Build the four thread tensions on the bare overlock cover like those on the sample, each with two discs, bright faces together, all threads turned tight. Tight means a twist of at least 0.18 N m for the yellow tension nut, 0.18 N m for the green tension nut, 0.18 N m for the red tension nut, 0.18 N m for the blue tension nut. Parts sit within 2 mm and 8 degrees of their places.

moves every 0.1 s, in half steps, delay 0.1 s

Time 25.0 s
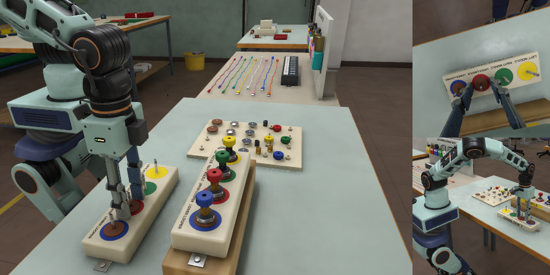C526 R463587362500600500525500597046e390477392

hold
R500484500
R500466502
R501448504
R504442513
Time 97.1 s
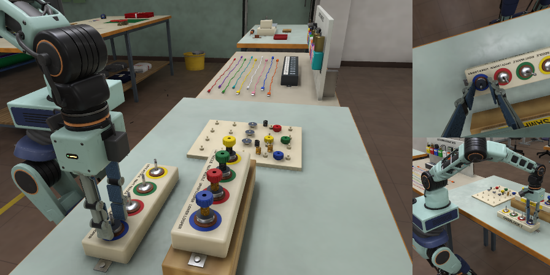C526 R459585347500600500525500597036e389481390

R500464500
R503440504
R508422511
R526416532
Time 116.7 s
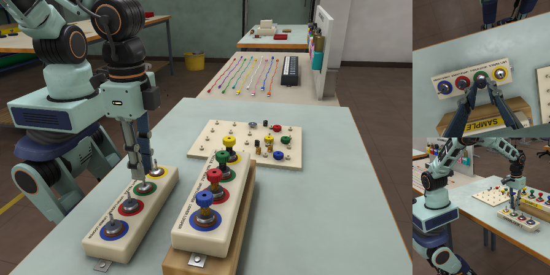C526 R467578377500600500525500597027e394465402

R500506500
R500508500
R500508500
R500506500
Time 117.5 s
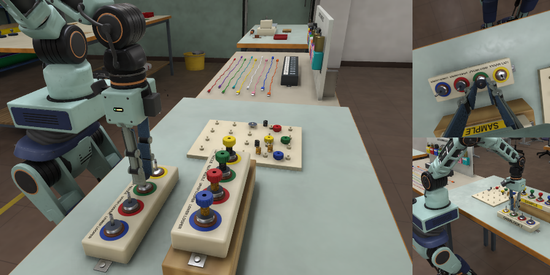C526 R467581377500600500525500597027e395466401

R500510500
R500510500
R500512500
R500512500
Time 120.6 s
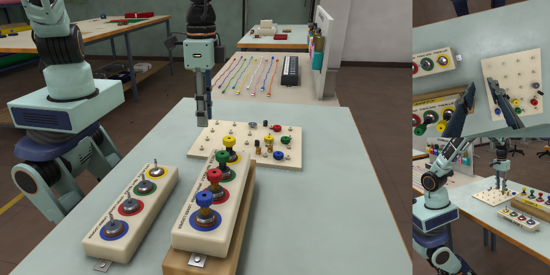C526 R501568419500600500520500598036e419461410

R567512579e570520514
R567514581502496500500e572524518
R565516580e573526522
R565520580500496498500e573528524
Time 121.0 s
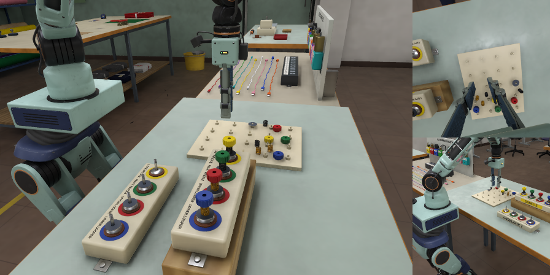C526 R515571437499600500517500599036e435466413

R565524580e574534527
R562530576500498498500e572536530
R557534571
R547540559502496498500
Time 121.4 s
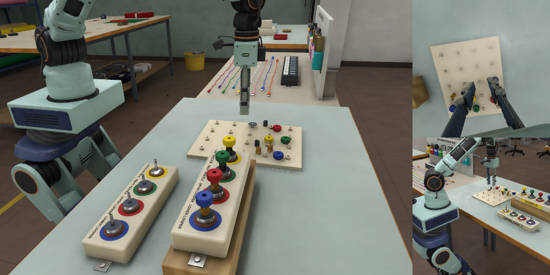C526 R529576454499600500515501599036e453473420

R534544543
R518538521
R507530507
hold
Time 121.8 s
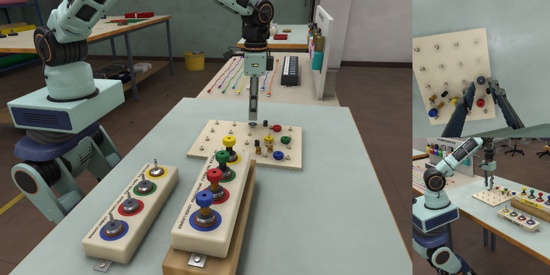C526 R535585462500600500514500599036e463480425

R498504498500500500500
hold
hold
R500508500
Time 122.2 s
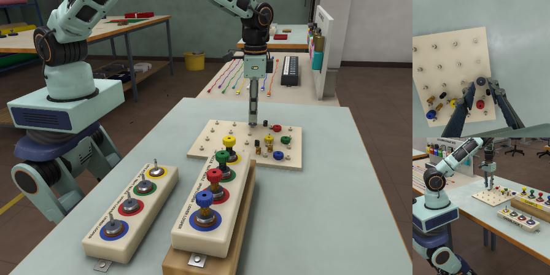C526 R535586462500600500514500599036e463481425

R502516500
R502522500
R500520500
R498516500
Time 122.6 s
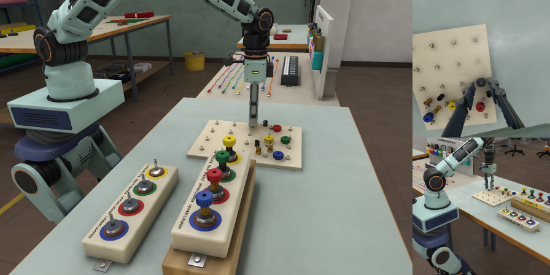C526 R536590462500600500514500599036e464482425

R500510500e503510495
hold
hold
hold
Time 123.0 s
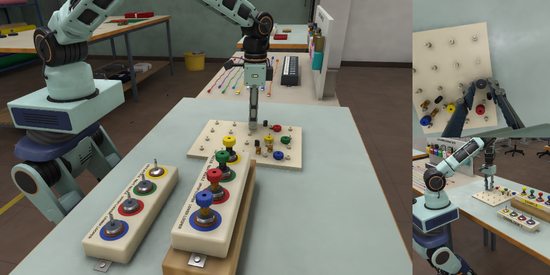C526 R535592462500600500514500599036e465484424

R500500500500500500487
R500500500
hold
hold
hold
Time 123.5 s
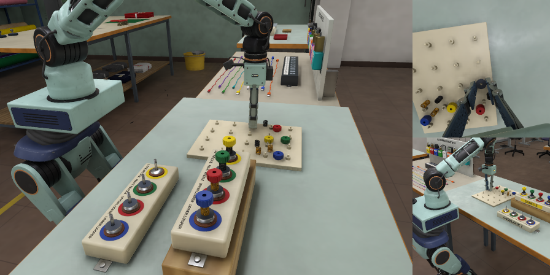C526 R535592462500600500514500599027e465484424

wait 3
R500484500
R497468496
R483458483
R465460464500502500500
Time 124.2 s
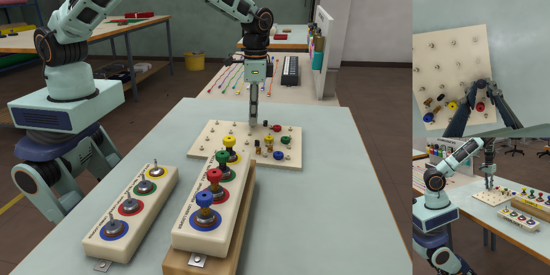C526 R535588462500600500514500599027e464482424

R449462444500504500500e441460466
R437466430e428460460
R430472425500504502500e423460465
R428478425500504502500e424464471
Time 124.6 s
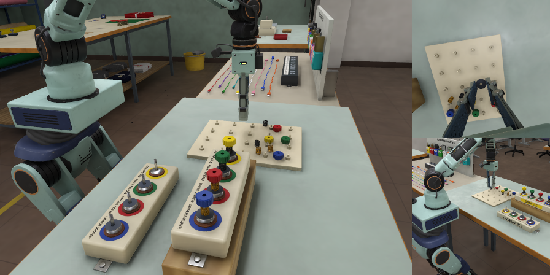C526 R525580450501600500516500599027e451473418

R430480425500504502500e424468475
R430482425500504502500e423470479
R429484423e424474485
R429486423500504502500e425476489
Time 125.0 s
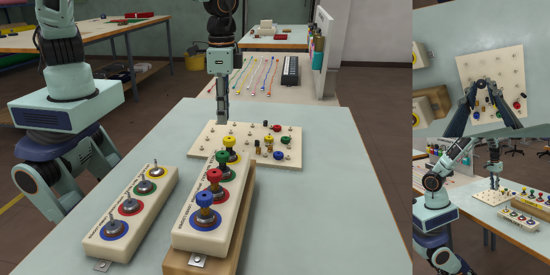C526 R509575434501600500519500598027e433465412

R427488422e425480491
R427490424498504502500e428484493
R427494424498504502500
R429496423500504502500
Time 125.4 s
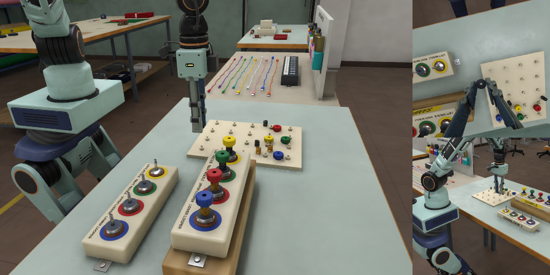C526 R493572416501600500521500598027e415460410

R429498423500504500500
R430502425e440498496
R438510436498502502500e454504492
R452518450498504502500e470508489
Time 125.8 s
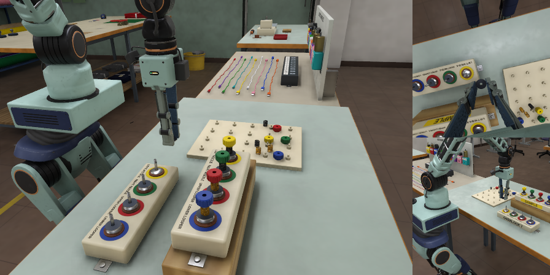C526 R477572400501600501524499597027e401459410

R474522470e486508490
R490522488e501508492
R498514498e505504495
Re502500498
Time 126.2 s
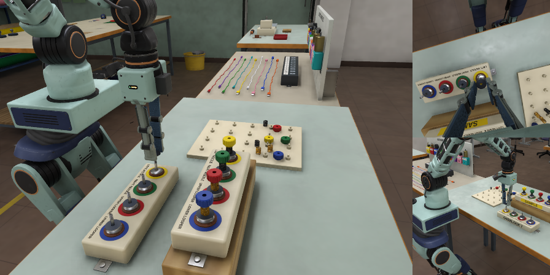C526 R470576392500600500526500597027e397461407

R500500500
hold
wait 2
R500502500
R500504500
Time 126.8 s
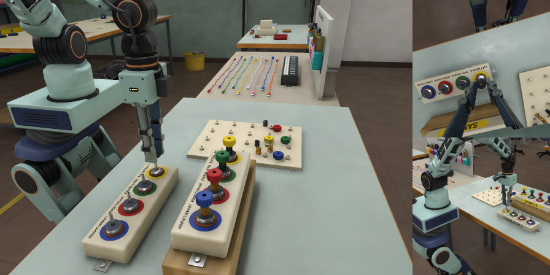C526 R471577392500600500526500597027e397461407

R500506500
R500508500
R500508500
R500506500
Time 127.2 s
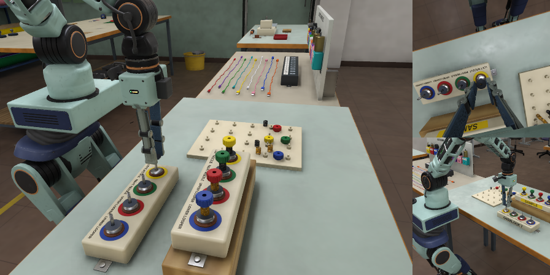C526 R471578392500600500526500597027e397461406

R500506500
R500506500
R502506500
R502506500
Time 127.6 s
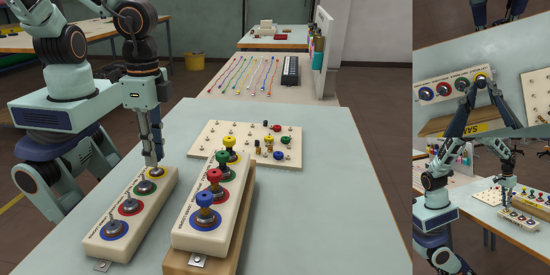C526 R470580392500600500526500597027e398462406

R500506500
R498506500
R500508500
R500500500
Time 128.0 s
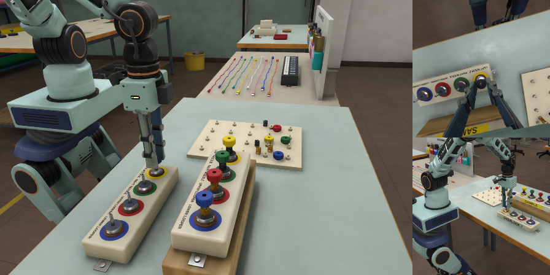C526 R471581392500600500526500597027e398462405

hold
hold
hold
hold
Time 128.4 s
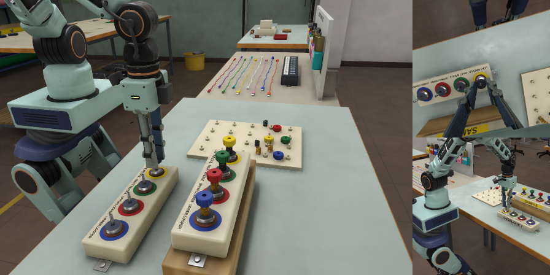C526 R471581392500600500526500597027e399462405

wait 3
R498502500
hold
R498502498
hold
R500500500
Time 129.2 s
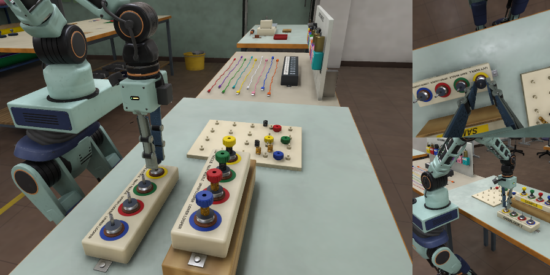C526 R471581392500600500526500597027e398462405

R500504500
R500508500
R500512500
R500512500
